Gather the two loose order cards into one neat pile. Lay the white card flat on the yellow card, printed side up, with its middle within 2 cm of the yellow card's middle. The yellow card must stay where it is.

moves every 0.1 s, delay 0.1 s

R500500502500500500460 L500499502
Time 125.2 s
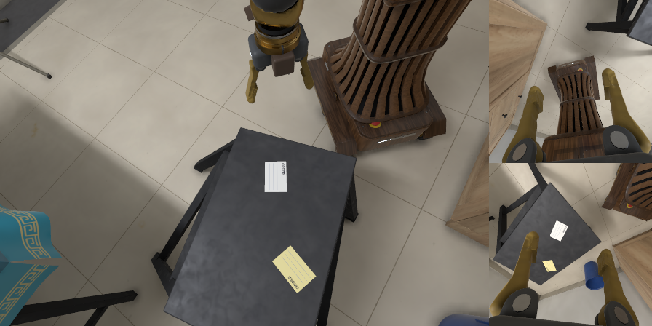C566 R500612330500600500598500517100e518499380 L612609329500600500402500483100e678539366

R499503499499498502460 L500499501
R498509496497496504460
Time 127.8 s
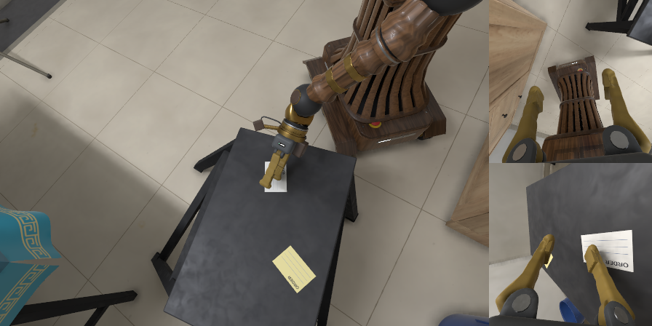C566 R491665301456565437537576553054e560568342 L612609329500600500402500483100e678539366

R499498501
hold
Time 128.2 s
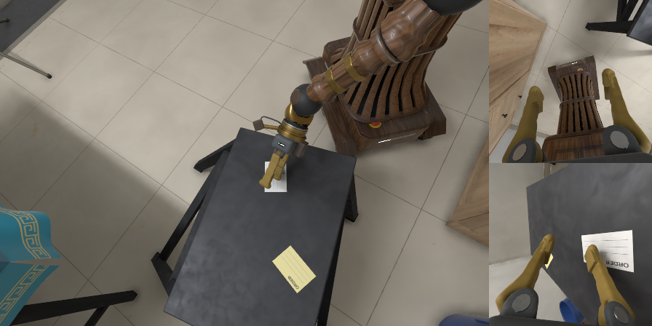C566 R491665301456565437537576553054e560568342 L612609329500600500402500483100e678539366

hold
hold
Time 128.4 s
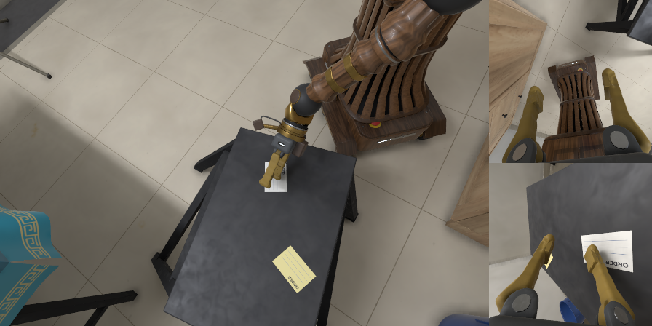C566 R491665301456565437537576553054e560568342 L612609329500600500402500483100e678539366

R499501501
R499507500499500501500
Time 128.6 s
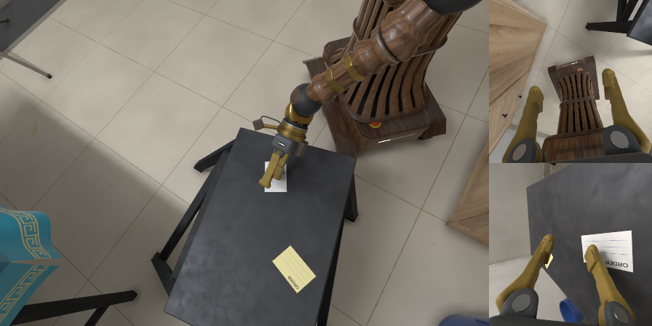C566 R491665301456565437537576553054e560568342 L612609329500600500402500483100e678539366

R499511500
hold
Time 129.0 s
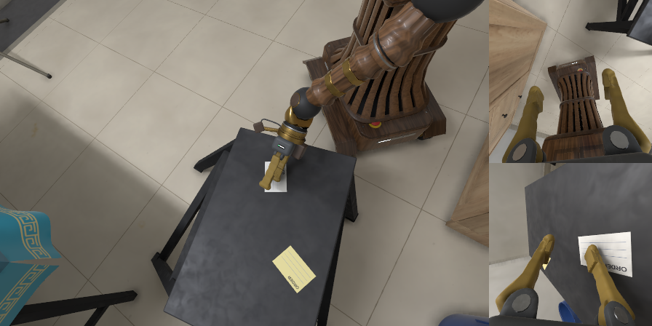C566 R491668301456564437536577553054e560571342 L612609329500600500402500483100e678539366

hold
hold
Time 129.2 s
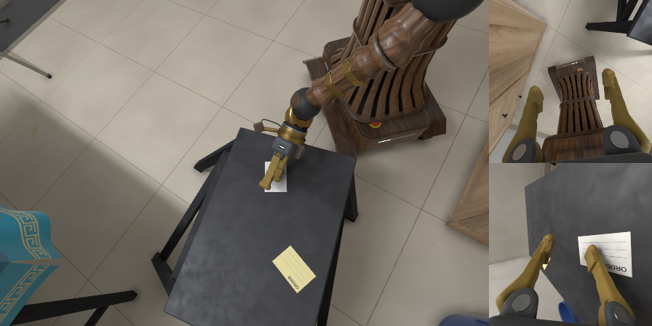C566 R491668301456564437536577553054e560571342 L612609329500600500402500483100e678539366

hold
hold
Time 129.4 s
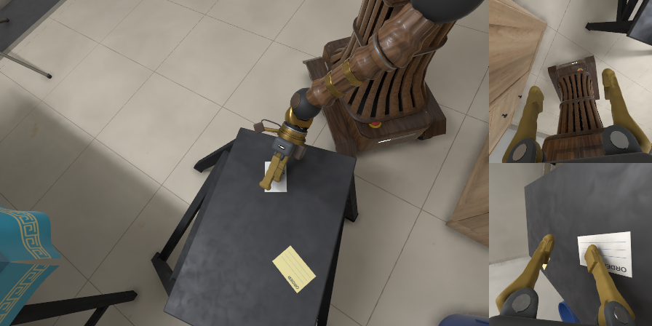C566 R491668301456564437536577553054e560572342 L612609329500600500402500483100e678539366

R500501501
R500502501
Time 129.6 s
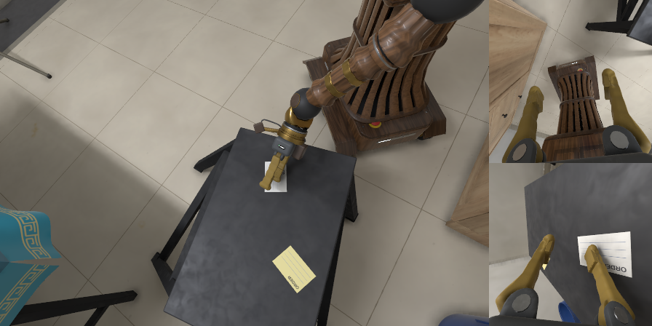C566 R491668301456564437536577552054e560572342 L612609329500600500402500483100e678539366

R500503501
R499503501
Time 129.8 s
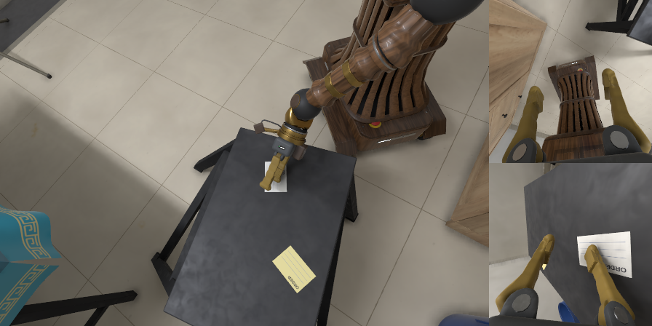C566 R491668301456564437536577552054e560572342 L612609329500600500402500483100e678539366

R499503501
hold
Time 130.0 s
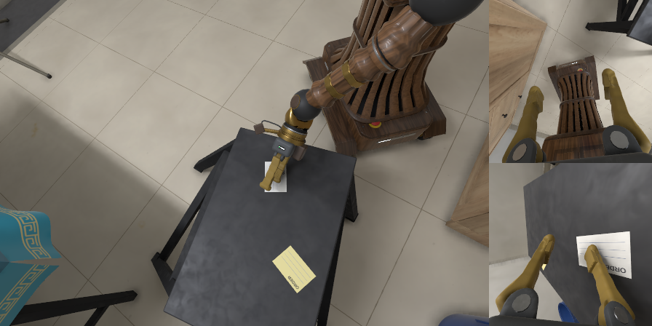C566 R491669300456564437536577552054e560573342 L613609329500600500402500483100e678539366

hold
R499502502
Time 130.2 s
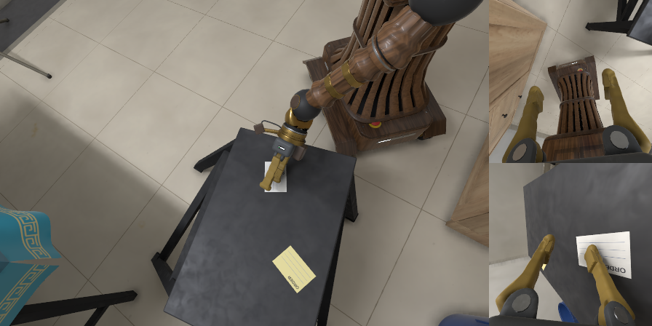C566 R491669300456564437536577552053e560573342 L613609329500600500402500483100e678539366

R498503507
R497504514
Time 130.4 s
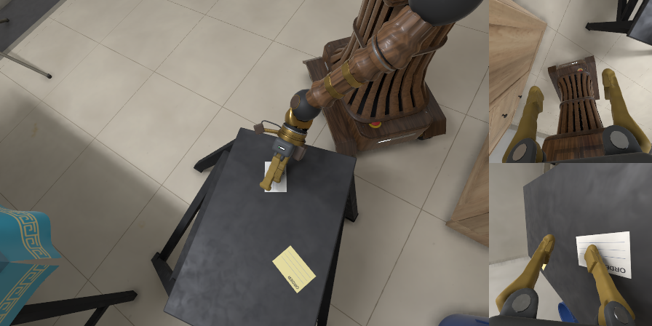C566 R491669300456564437536577552053e560573342 L613609329500600500402500483100e678539366

R495504527
R493504540
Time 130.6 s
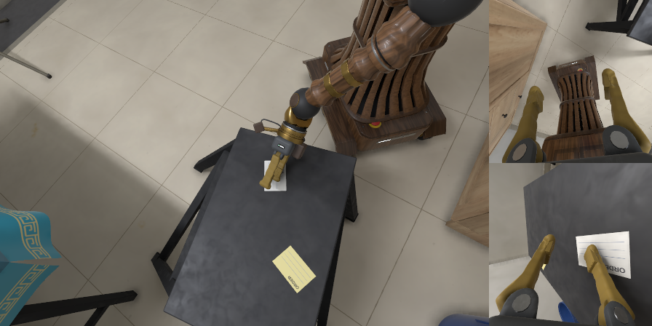C566 R491669302456563436536577552052e560573342 L613609329500600500402500483100e678539366

R491504549
R489504554
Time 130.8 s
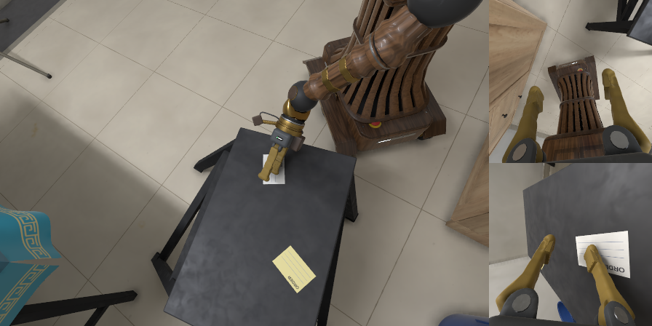C566 R490669309456563436536577552052e560574342 L613609329500600500402500483100e678539366

R489505554
R490505552
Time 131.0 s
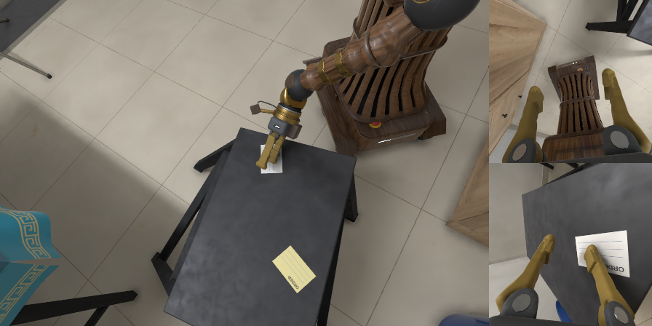C566 R489669317456563436536578552052e559575343 L613609329500600500402500483100e678539366

R492505543
R493504532
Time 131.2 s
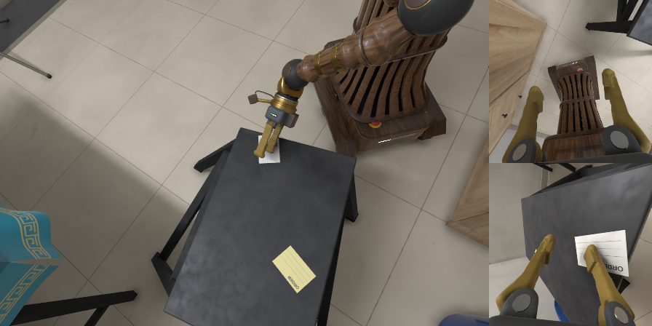C566 R487669325456563436536578552052e558578343 L613609329500600500402500483100e678539366

R496504519
hold
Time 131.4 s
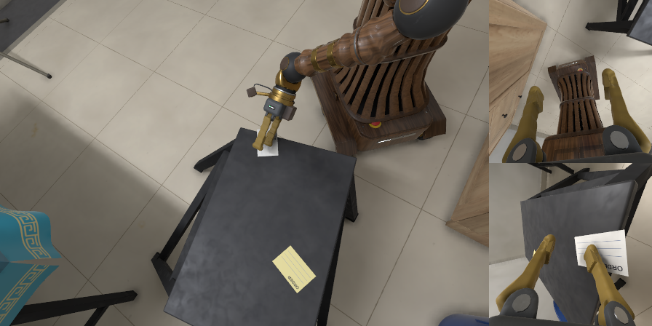C566 R487669329456563436536578552052e557580343 L613609329500600500402500483100e678539366

hold
R499504505
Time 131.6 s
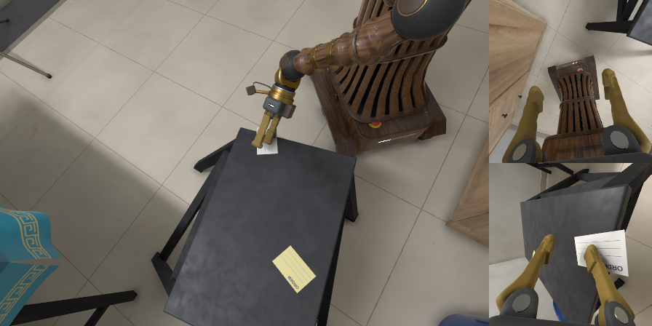C566 R487669330456563436536578552052e556580343 L613609329500600500402500483100e678539366

hold
hold
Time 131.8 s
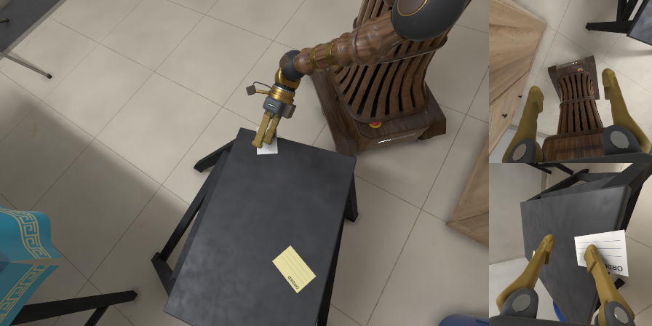C566 R487669330456563436536578552052e556580343 L613609329500600500402500483100e678539366

R500498504500500501500
R502492505498500502500
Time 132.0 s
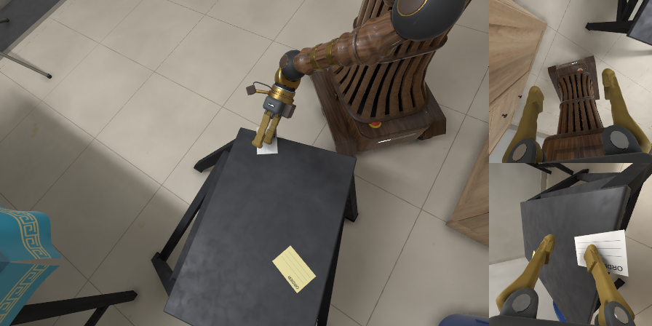C566 R487669330456563436536578552052e556580343 L613609329500600500402500483100e678539366

R509489515493499505500
R516487528487498508500
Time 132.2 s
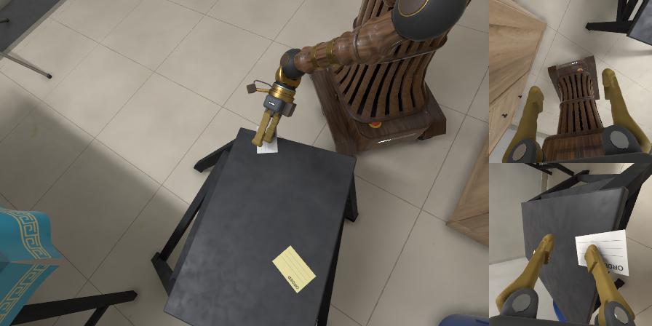C566 R487668331455562435535579551054e557580343 L612609329500600500402500483100e678539366

R524491544483497510500
R527495551480497512500
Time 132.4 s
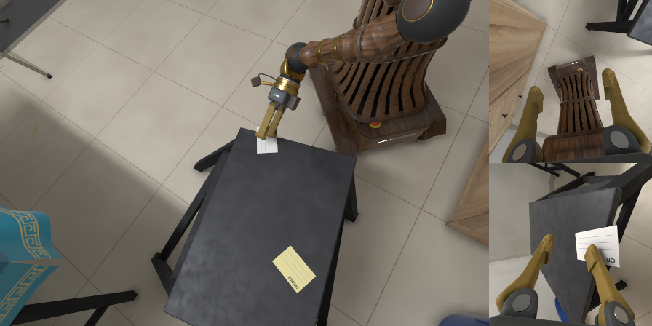C566 R490666336453554430531584545054e560583344 L613609329500600500402500483100e678539366

R524505546479497513500
R518515536479497513500
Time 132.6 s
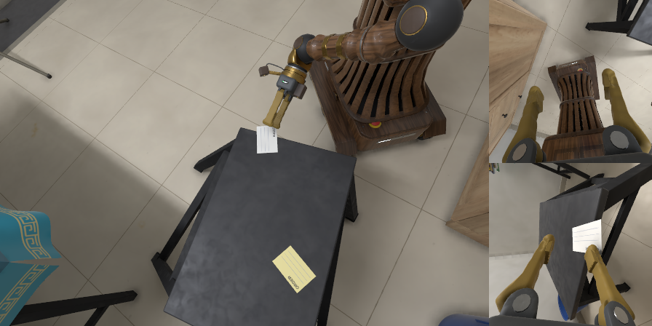C566 R495665345451543424524590536054e563591348 L613609329500600500402500483100e678539366

R511521524481497511500
R507520516484498509500
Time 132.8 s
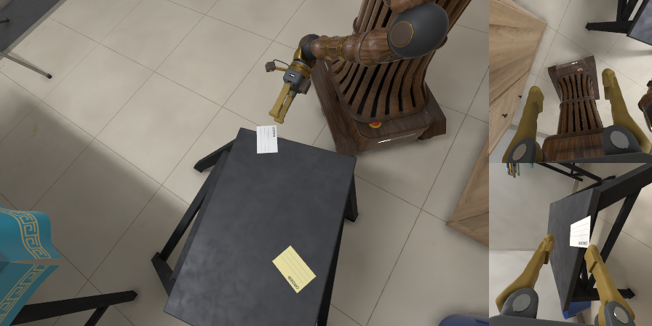C566 R498668350449530419516596525054e564601353 L612609329500600500402500483100e678539366

R504513509490498506500
hold
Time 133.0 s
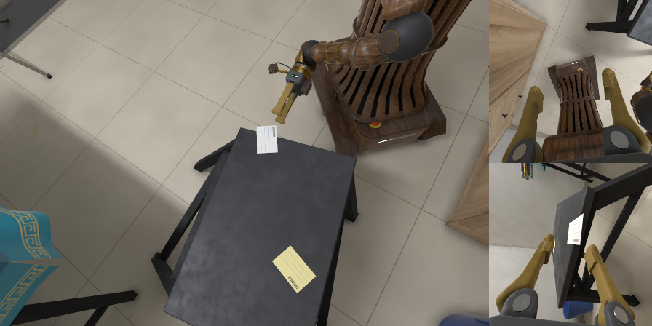C566 R500672352449519416510598516054e564609358 L612609329500600500402500483100e678539366

hold
R500500501
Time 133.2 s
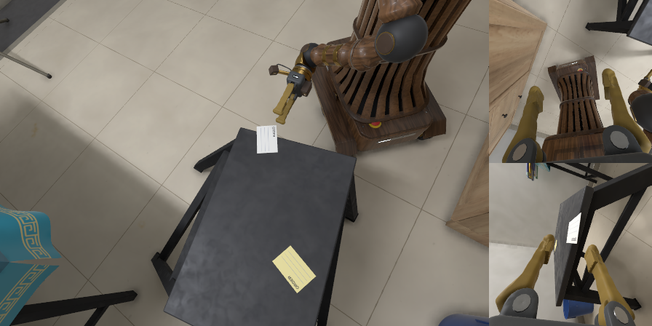C566 R500673353449517415508599514054e563612360 L612609329500600500402500483100e678539366

hold
hold
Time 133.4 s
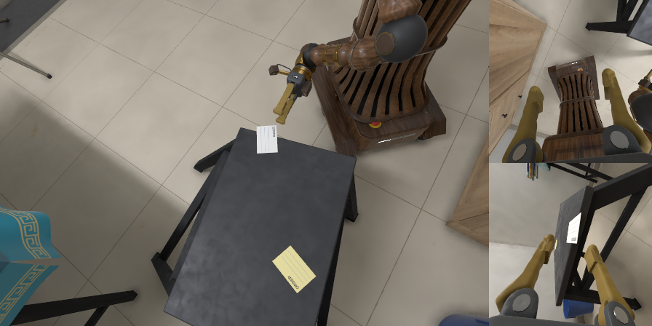C566 R500673353450517415508599514054e563612360 L612609329500600500402500483100e678539366

hold
R497499497500501500500
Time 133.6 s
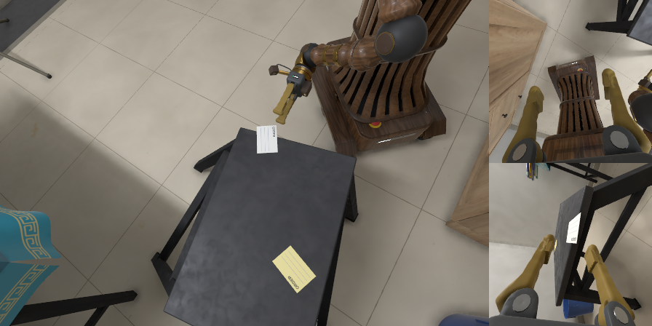C566 R500673353450517415508599514054e563612360 L612609329500600500402500483100e678539366

R494499492
R489499485500502499500
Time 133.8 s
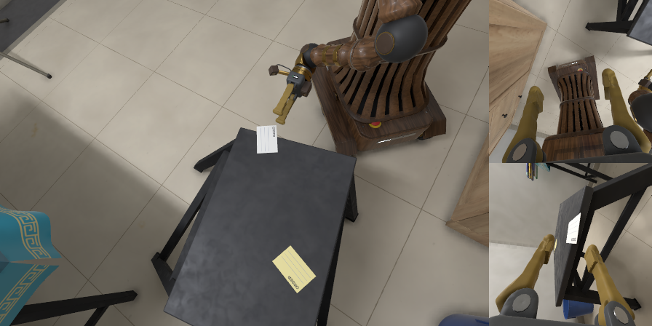C566 R500673352449517416508599515054e563612360 L612609329500600500402500483100e678539366

R486499481500503499500
R486499481
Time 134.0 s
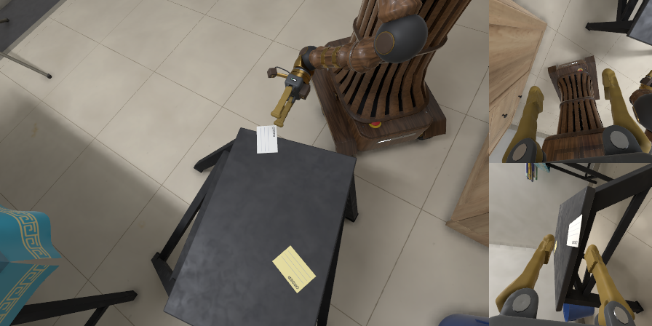C566 R498673350448517416509599514054e562611359 L612609329500600500402500483100e678539366

R489499485501502500500
R494499491
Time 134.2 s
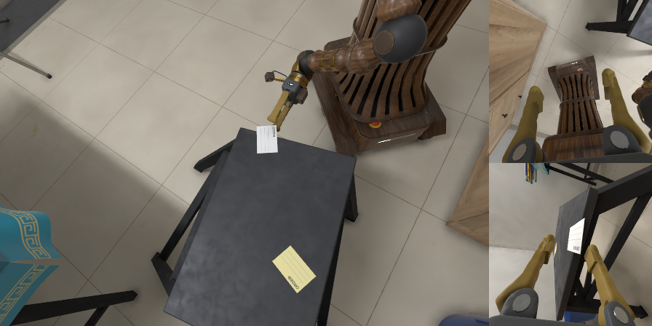C566 R496673347447517417510599514054e561610357 L612609329500600500402500483100e678539366

R497499496500501500500
hold
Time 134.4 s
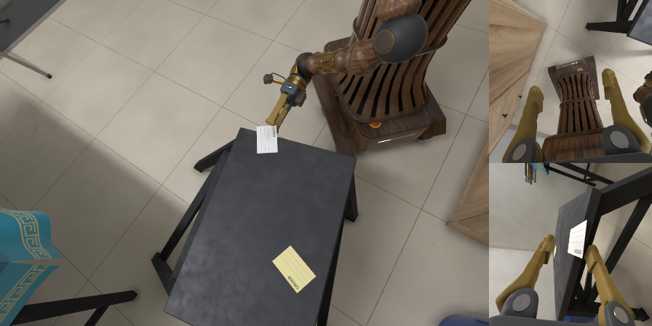C566 R494673345447518417510598515054e560609356 L612609329500600500402500483100e678539366

hold
hold
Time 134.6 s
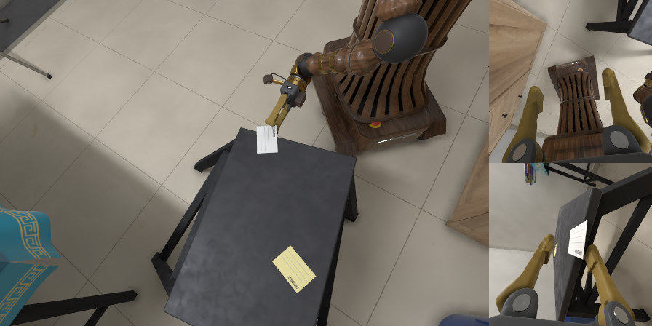C566 R494673344446517417510598515054e560608356 L612609329500600500402500483100e678539366

R500500501500500500460
R500500501500500500460
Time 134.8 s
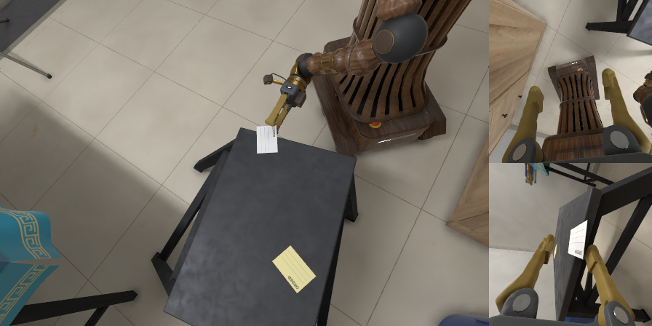C566 R494673344446517418510598514054e560608356 L612609329500600500402500483100e678539366

R500500501500500500460
R500499501500500500463
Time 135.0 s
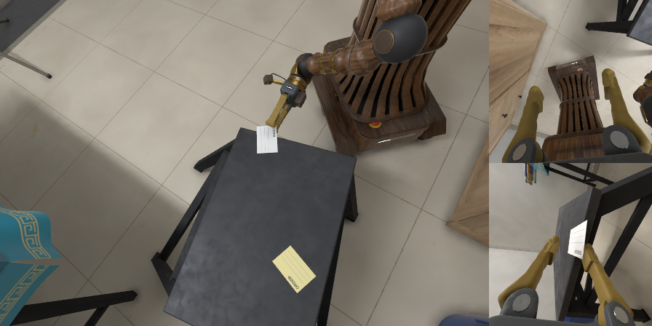C566 R494673344446517418510598515027e560608356 L612609329500600500402500483100e678539366

hold
hold
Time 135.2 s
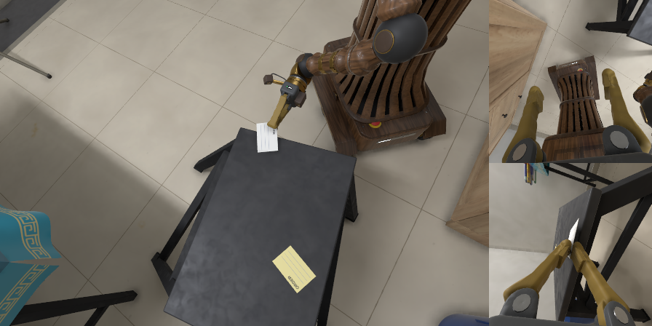C566 R494673344446517418510598515000e560608356 L612609329500600500402500483100e678539366

hold
hold
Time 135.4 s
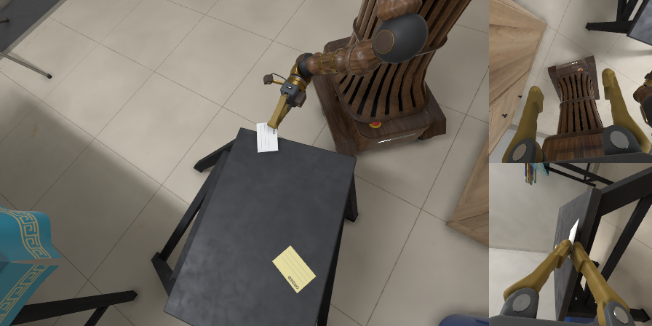C566 R494673344446518418510598515000e560608356 L612609329500600500402500483100e678539366

hold
hold
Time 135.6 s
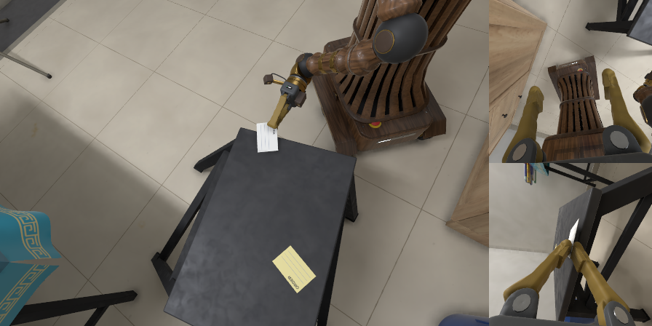C566 R494673344446517418510598515000e560608356 L612609329500600500402500483100e678539366

R500493498
R500486494
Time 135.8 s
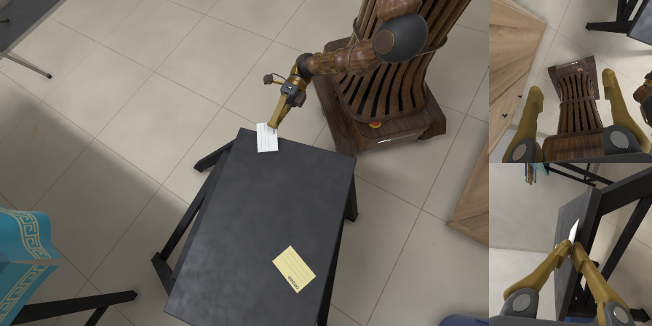C566 R494673344446518418510598515000e560608356 L612609329500600500402500483100e678539366

R501479485501498500500
R503476474502496500500
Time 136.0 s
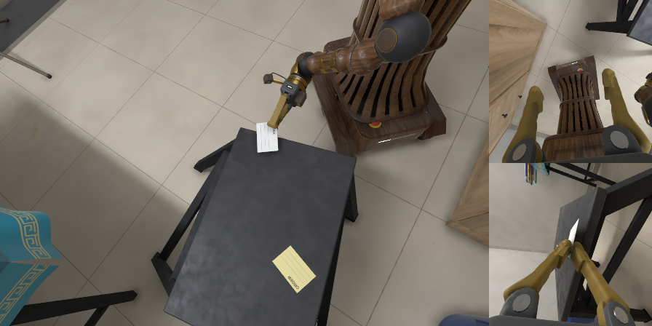C566 R494670343446518417510598515000e561607355 L612609329500600500402500483100e678539366

R505479458504492499500
R506485444506488499500
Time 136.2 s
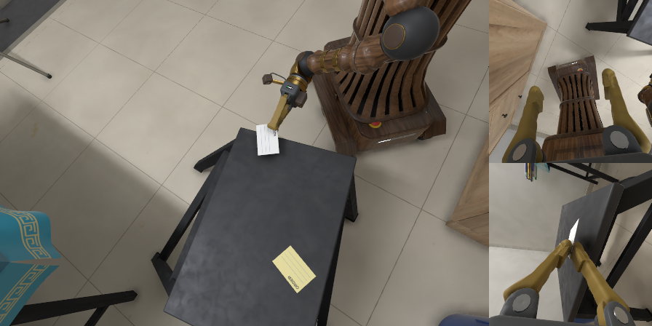C566 R494666338449519416509598517000e562603353 L612609329500600500402500483100e678539366

R507490435508485498500
R507492432508483498500
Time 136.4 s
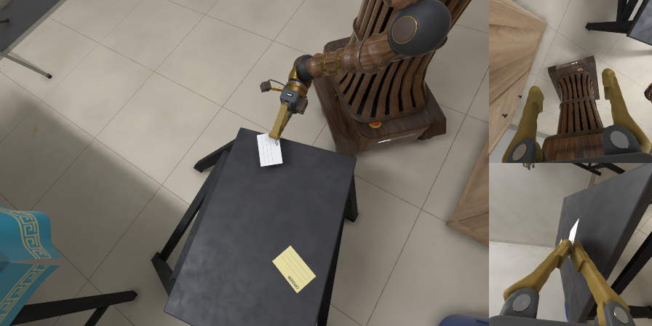C566 R495664328455523414509597521000e563598351 L612609329500600500402500483100e678539366

R508492431509483498500
R508493432509483498500
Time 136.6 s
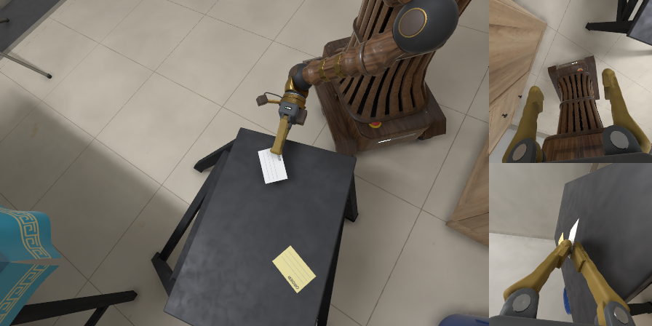C566 R496663316464527411508596526000e563594349 L612609329500600500402500483100e678539366

R508493432509483498500
R508493432509484498500
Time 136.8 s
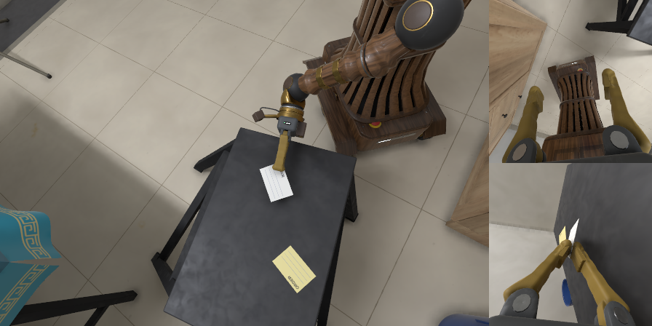C566 R497662304474533409506595532000e562590347 L612609329500600500402500483100e678539366

R508492432509484499500
R508492432509484499500
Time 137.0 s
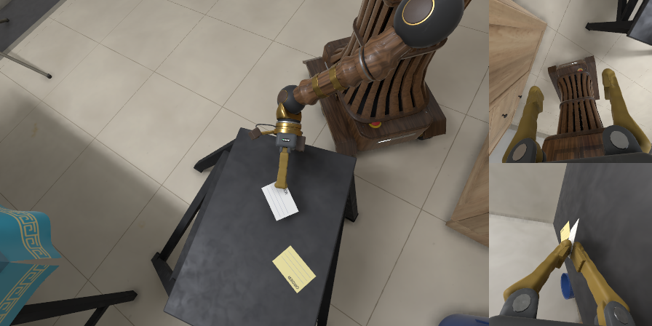C566 R498661292483538409504593537000e560587346 L612609329500600500402500483100e678539366

R507493433509483499500
R507494435508484498500
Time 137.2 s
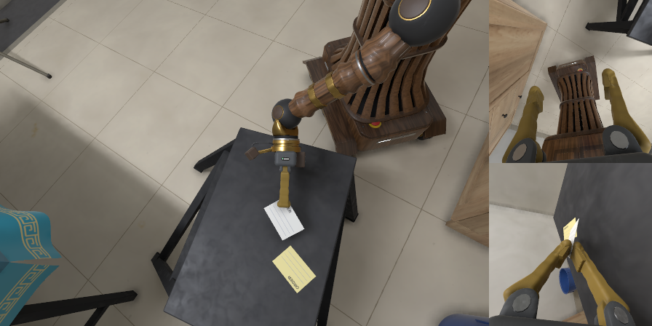C566 R499660280492542410501591542000e557584344 L612609329500600500402500483100e678539366

R507498440507487498500
R506503446505491499500
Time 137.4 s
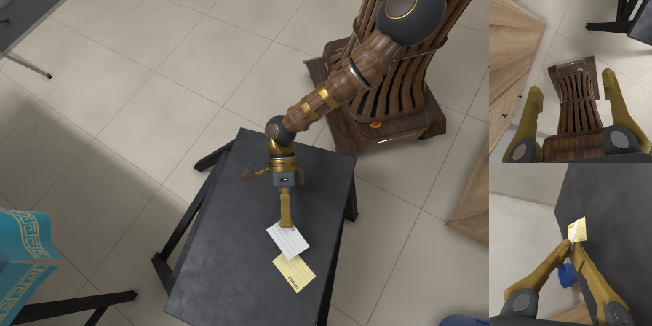C566 R500660268502547412498588547000e551583344 L612609329500600500402500483100e678539366

R505506459
R504506471501498500500
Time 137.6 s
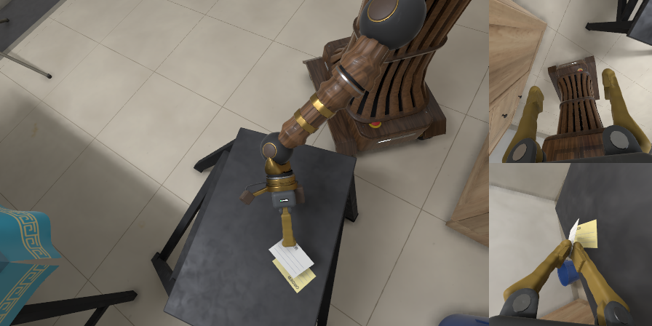C566 R501661258507550413496587549000e545584344 L612609329500600500402500483100e678539366

R503503485
R502501495500500499500
